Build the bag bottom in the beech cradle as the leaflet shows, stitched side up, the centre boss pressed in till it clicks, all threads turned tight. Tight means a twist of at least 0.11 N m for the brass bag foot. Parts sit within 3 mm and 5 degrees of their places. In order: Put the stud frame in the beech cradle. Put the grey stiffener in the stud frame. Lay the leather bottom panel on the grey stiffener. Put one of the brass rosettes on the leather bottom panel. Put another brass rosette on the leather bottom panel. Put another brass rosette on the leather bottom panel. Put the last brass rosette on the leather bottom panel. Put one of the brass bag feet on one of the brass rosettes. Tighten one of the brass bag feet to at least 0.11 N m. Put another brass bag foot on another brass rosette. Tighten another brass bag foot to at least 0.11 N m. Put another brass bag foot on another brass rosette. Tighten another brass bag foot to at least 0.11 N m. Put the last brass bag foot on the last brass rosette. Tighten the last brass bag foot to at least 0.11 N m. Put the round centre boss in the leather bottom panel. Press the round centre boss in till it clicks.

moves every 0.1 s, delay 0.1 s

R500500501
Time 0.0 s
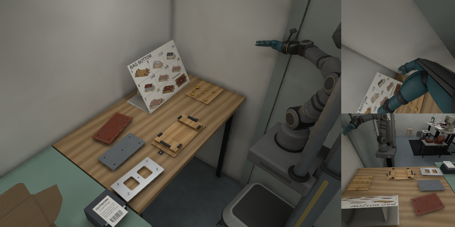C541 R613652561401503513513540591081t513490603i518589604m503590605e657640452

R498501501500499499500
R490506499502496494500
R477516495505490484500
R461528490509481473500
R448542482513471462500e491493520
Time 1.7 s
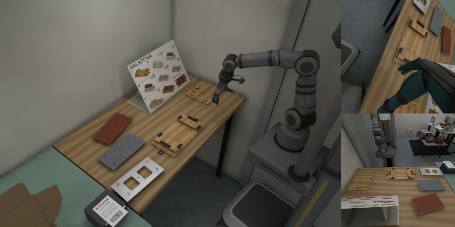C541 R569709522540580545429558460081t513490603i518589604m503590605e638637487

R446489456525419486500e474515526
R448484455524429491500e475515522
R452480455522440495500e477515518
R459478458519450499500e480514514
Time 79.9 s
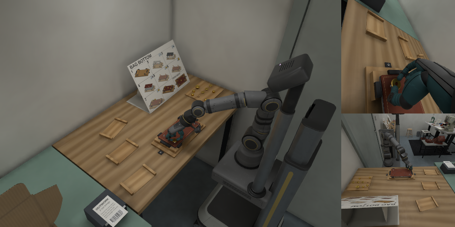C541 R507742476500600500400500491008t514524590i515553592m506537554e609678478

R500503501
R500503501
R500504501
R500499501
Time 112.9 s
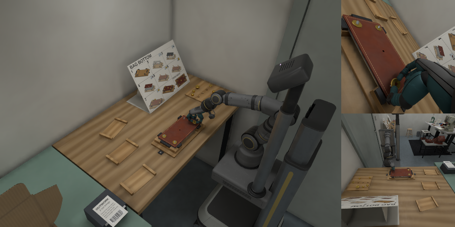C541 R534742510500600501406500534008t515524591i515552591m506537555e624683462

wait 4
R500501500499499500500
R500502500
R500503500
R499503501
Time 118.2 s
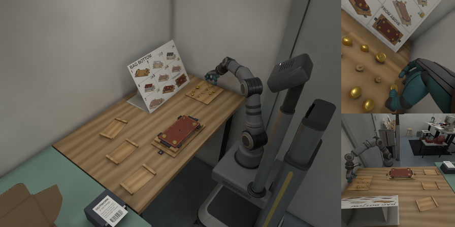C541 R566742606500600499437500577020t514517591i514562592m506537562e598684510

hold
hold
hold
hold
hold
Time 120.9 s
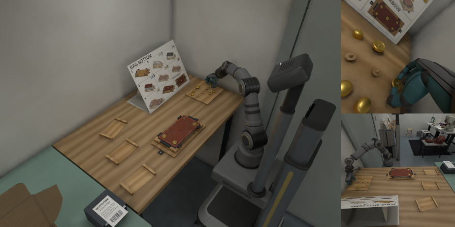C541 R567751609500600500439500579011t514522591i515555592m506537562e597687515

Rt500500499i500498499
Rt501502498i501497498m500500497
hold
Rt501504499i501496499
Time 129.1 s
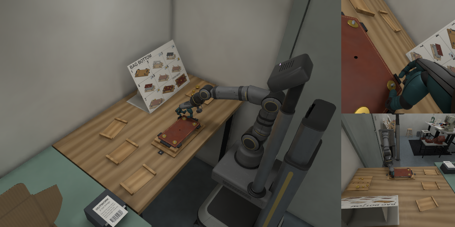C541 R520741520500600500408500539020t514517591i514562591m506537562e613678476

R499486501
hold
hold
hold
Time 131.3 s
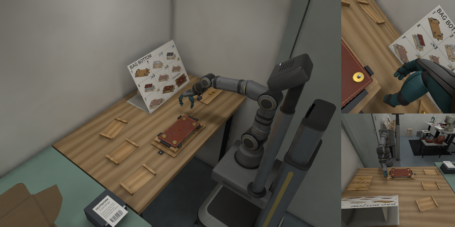C541 R524733536500600499413500549044t513510605i520565605m506569606e610678479

R516504566501514500500t500503500m500495500
R516505566501513500500t500499500i500499500m500499500
R516509565501513500500t500505499i500498499m500496499
R516513564501513500500t500502500i500499500m500499500
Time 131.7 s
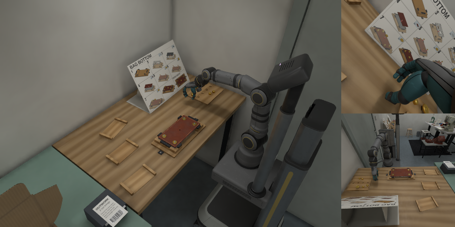C541 R530734560500600499422500563033t513516605i520561605m506561606e604678487

R514517559501513500500t500503500i500498500m500498500
R513518553501512500500t501506499i500497500m500497499
R510516540500509500500t500501500i501500500m500501500
R507512528500506500500t500499500i500501500m500501500
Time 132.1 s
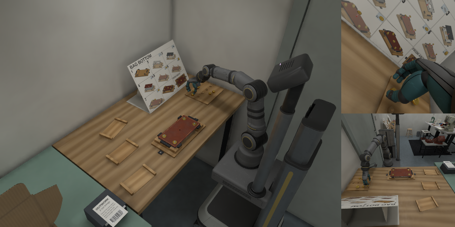C541 R534739579500600500432500573025t513521604i520559605m505558605e598680497

R504506515
R502503507i500501500
R500501503501501500500
R500500501
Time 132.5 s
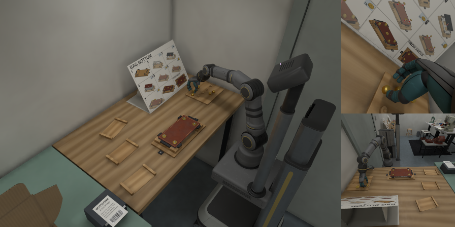C541 R536742584500600500435500576029t513519604i520560605m506560605e596681501

hold
hold
R500503500
R501507500
R501513500
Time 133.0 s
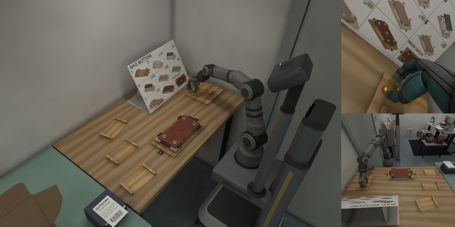C541 R536742585500600500435500576029t513519604i520560605m506560605e596681501

R502516500
R501516500
R501513500
hold
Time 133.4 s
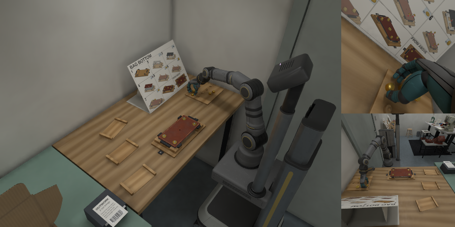C541 R536746585500600500435500576029t513519604i520560605m506560605e596681502

hold
hold
hold
Rt500505500i500495500m500495500
hold
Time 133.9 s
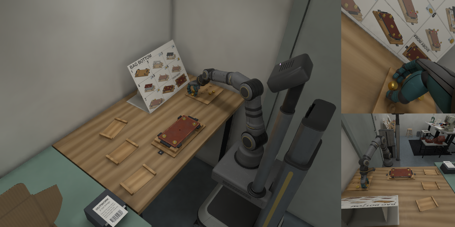C541 R536748584500600500435500576029t513519604i520560605m506560605e595681502

Ri500495500m500495500
Rt500504500i500495500m500495500
Rt500503500i500495500m500495500
Rt500503500i500495500m500495500
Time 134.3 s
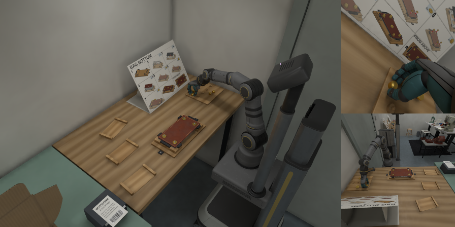C541 R536748584500600500435500576019t513523604i520555605m505555605e595681502

Rt500504500i500495500m500495500
Rt500499500i500498500m500495500
Rt500503499m500499499
Rt500507498i499497499m500498499
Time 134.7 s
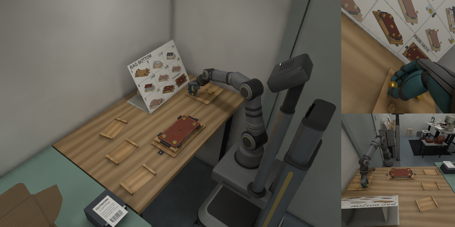C541 R536748584500600500435500576012t513525605i520550606m506549606e595681502

Rt501511497i499496498m500498498
Rt501508498i499497499
Rt501508498i499496499m499496498
hold
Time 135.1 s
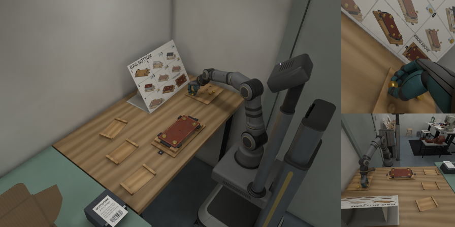C541 R536748584500600500435500576011t513527604i520550605m506550605e595681502

hold
R500496501t501508498i499495498
R499491500500499500500
R498483495500496500500t501509498
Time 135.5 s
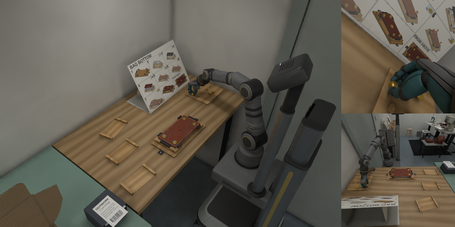C541 R536748584500600500435500576010t513527604i520550606m505549605e595681502

R497477489500492500500
R494475477500486500500
R491475466500481500500
R487481454499478500500t500509497
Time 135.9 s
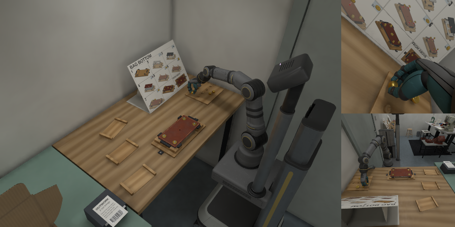C541 R535742581500600500430500571010t513527604i520550605m505549605e597680500

R485487447499476500500t500510497i499494498m500496498
R484493443499475500500
R484495442500475500500t501510497m500495498
R484496441500475500500
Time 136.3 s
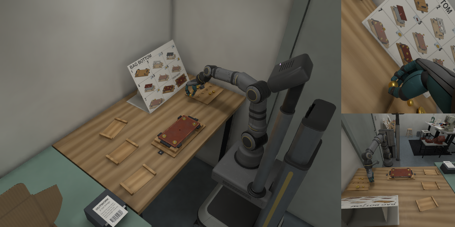C541 R532737568500600500416500554010t512527604i520550605m505549605e601678493

R484496441499475500500
R483496441499475500500
R484495441499475500500
R484495441499475500500
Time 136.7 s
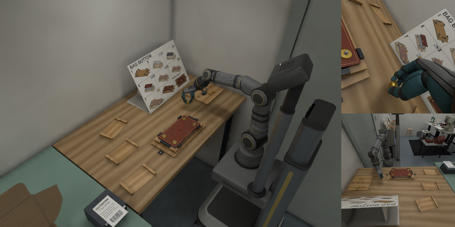C541 R526736548500600501404500528010t512527604i520550605m505549605e605678486

R484495441499475500500
R484496441499475500500
R484496441499475500500
R484496442499475500500
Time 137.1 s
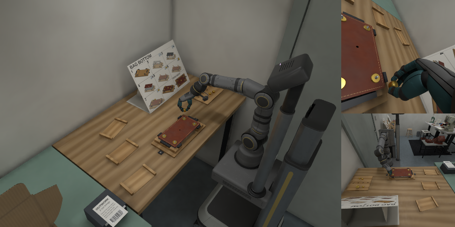C541 R520734526500600500400500496010t512527604i520550605m505549605e607678482

R484496442499475500500
R484496442500475500500
R484497441500475500500
R483498441500475500500
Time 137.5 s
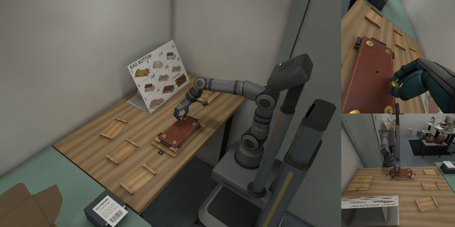C541 R515733507500600500405500469010t512527604i520550605m505549605e608678481

R484499442499475500500
R484499444499476500500
R486500449499478500500
R489499460499483500500
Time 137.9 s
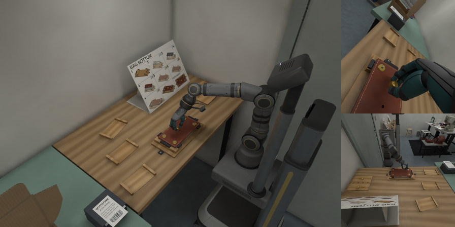C541 R510733487500600501418501443010t512527604i520550605m505549605e604678483

R493499472499488501500
R496499484
hold
hold
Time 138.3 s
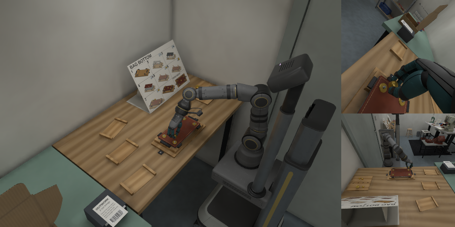C541 R507732476500600500428500431010t512527604i520550605m505549605e601678484

hold
hold
R500503501
R500505501
R501510502500500499500
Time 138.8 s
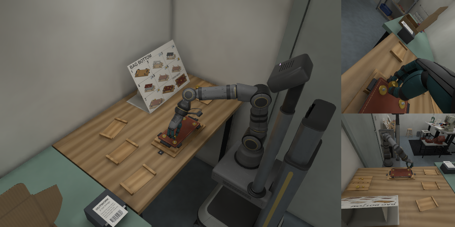C541 R507733475500600500428500430010t512527604i520550605m505549605e600678484

R501514502
R500515502
R500513501
R500510501
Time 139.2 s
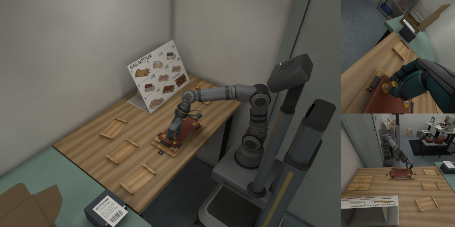C541 R507736476500600500428500430010t512527604i520550605m505549605e600678485

R500507500
hold
R500502501
Rm500497499
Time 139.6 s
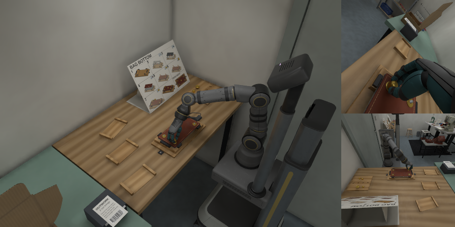C541 R507739476500600500428500430010t513527604i520550605m505548605e599678485

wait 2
R500500501500508500500t501513496i498493498m500496498
R500499500500517500500
R500499500500534500500i498492497m500495498
R500500500500548500500i499492497e527499475
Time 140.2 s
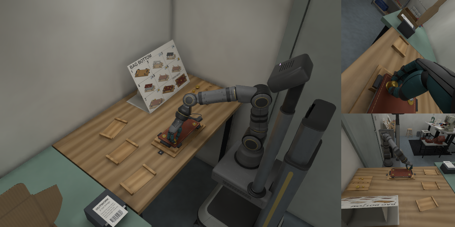C541 R507739476501600500421500438010t512527604i520550605m505548605e601678484

R500500501500558500500t502513496
R500500501501562501500
R500499500501563501500
R500499500501563501500e502509458
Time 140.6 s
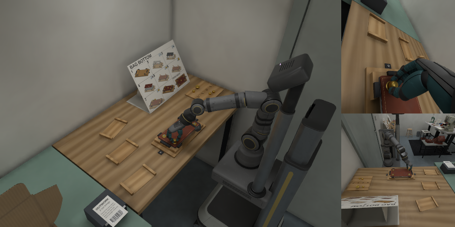C541 R507740476501600500400501497009t512527604i520549605m505549605e609678476

R500499501500564501500
R499499501500564501500
R499500501501565501500e470515462
R499500501501565500500e461514473
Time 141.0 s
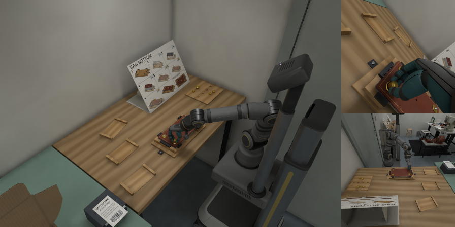C541 R507739476500600499422501563009t511527604i520549605m505549605e608681462

R499500501501564500500e454516479
R500499501500564500500t504513496
R500499501500564500500
R500500500500561500500
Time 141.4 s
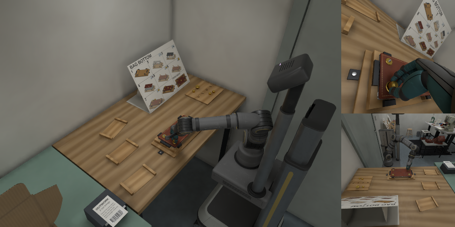C541 R507739476500600500484500599009t511527604i520549605m505549605e595687453

R500501500500544499500
hold
R500500501499509500500
R500499501499503500500
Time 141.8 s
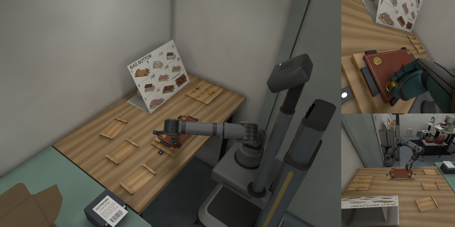C541 R507740476500600501530499595009t512527604i520549605m505549605e581697446

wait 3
Rt502507498i499496499m500497499
Rt500501500i500499500m500499500
Rt500499500i500501500m500501500
Rt500498500i500501500m500502500
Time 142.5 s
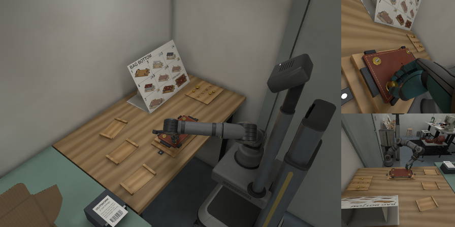C541 R507740476500600500531500595012t512526605i521551605m505550606e580697446

Rt500498500i500502500m500502500
Rt500497500i500503500m500503500
Ri500504500m500504500
Ri500502500
Rt501500500i500502500m500503500
Rt501500500i499501500
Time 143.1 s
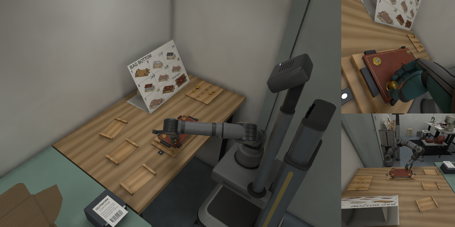C541 R507740476500600500531500595019t511523604i521555606m505554606e580697446

hold
hold
R500500501500492500500
R500499501500482500500e517488504
R500499501500465500500
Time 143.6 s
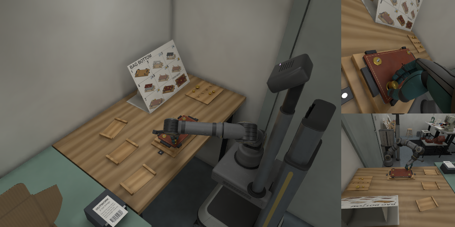C541 R507740476500600500528500596020t512523604i520555606m505556606e580697446

R500498501500450500500e546464527
R500498501500440500500
R501499500500436501500e549458565
R500502499500440500500e540469566
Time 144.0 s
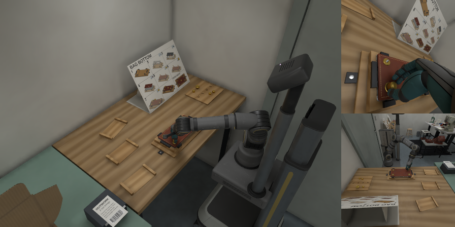C541 R507739476500600500474500596020t512523604i520555606m505556606e593687453

R500505499500447499500e531482546
R499506499500451499500e526493521
R500503500500448500500e526497509
R500499501499442501500
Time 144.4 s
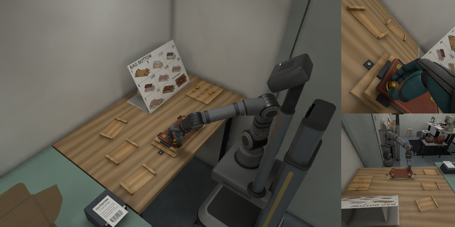C541 R507740475501600500422501563020t512523604i520555606m505556606e605679469

R500497502500438501500
R499498503500436501500
R499499503500436501500
R499499502500435501500
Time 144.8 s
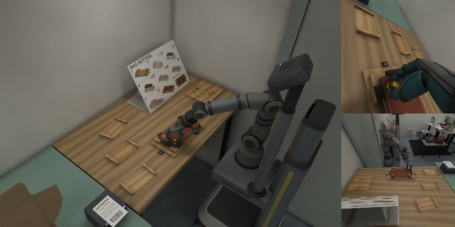C541 R508740475501600500400501499020t512523604i520555606m505556606e610678475

R499499502499433501500
R499498501499432501500
R499498501498432501500
R499498501498432500500
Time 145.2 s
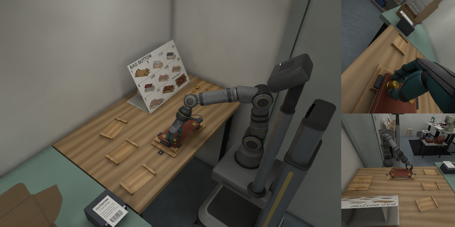C541 R507740476501600501427501431020t512523604i520555606m505556606e602678483

R500498501498433500500
R500499501499433500500
R500499502499433500500
R500499502499435500500
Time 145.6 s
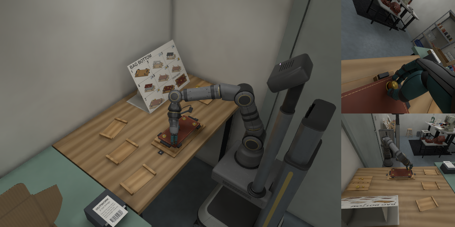C541 R507740475500600501495501400020t512523604i520555606m505556606e585682492

R500499502499452499500
R501499502500473499500
R501500501
hold
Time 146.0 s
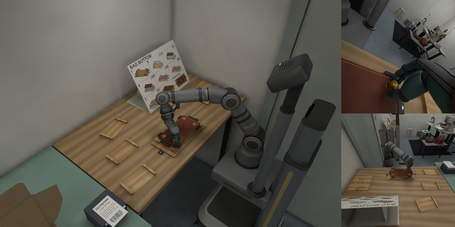C541 R507740476500600500545500410020t512523604i520555606m505556606e571690496

hold
hold
R500499501500501500500t500505500i500494500m500494500
R500499501500502500500
R500499501500504500500t500505500i500494500m500494500
